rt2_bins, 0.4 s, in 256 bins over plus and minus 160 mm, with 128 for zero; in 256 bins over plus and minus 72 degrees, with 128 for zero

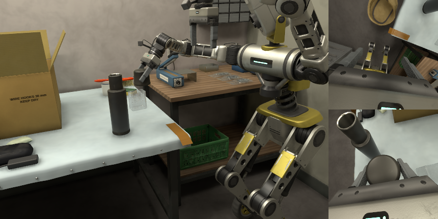R 529 -342 225, 67 -3 -75, -4 -100 0, 77. L 404 -6 393, 0 0 -100, 0 -100 0, 110. Camera 974 788 500, -42 -84 -34, -88 46 -5

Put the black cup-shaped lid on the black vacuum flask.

0 151 138 193 127 128 125 100 128 128 128 128 128 128 0
